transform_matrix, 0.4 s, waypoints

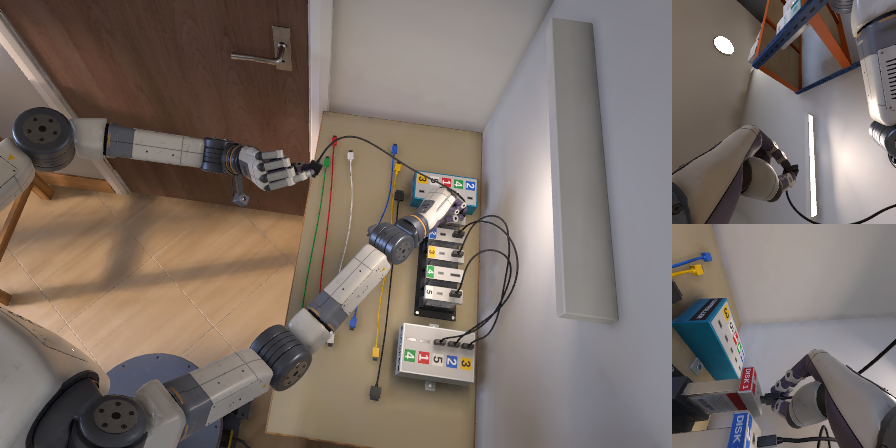R 807 -512 943, 47 -69 -54, 87 30 39, 2, tips 15 33 125, 26 49 125, 9 51 126, -10 43 56, -22 42 51. L 620 -216 1144, 57 -80 18, 72 38 -58, 0, tips 16 -38 124, 16 -58 125, 7 -46 62, -10 -43 56, -22 -42 51. Base. Camera 207 -480 2000, 37 17 -91, 50 -86 4
right matrix: 0.108 0.874 0.475 0.807 0.656 0.296 -0.694 -0.512 -0.747 0.386 -0.542 0.943; gripper: 0.002; thumb: 0.015 0.033 0.125; index: 0.026 0.049 0.125; middle: 0.009 0.051 0.126; ring: -0.010 0.043 0.056; little: -0.022 0.042 0.051
left matrix: -0.400 0.721 0.566 0.620 -0.458 0.378 -0.805 -0.216 -0.794 -0.581 0.179 1.144; gripper: 0.000; thumb: 0.016 -0.038 0.124; index: 0.016 -0.058 0.125; middle: 0.007 -0.046 0.062; ring: -0.010 -0.043 0.056; little: -0.022 -0.042 0.051
base: 0.000 0.000 0.000

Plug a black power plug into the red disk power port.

right matrix: 0.104 0.875 0.472 0.807 0.659 0.295 -0.692 -0.513 -0.745 0.383 -0.546 0.936; gripper: 0.000; thumb: 0.018 0.065 0.112; index: 0.019 0.035 0.119; middle: 0.005 0.036 0.118
left matrix: -0.402 0.720 0.565 0.621 -0.456 0.378 -0.806 -0.216 -0.794 -0.582 0.176 1.143; thumb: 0.017 -0.047 0.121; index: 0.017 -0.048 0.122; middle: 0.007 -0.045 0.063
